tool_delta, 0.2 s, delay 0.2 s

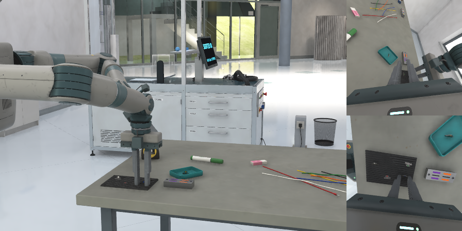R -108 489 1484, 0 100 0, 96 0 -28, 24. L -66 366 1625, 54 53 -65, -21 -67 -71, 19. Camera 507, 0 18 98, 100 1 0

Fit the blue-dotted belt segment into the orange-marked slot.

R498499470500523500498 L473542526
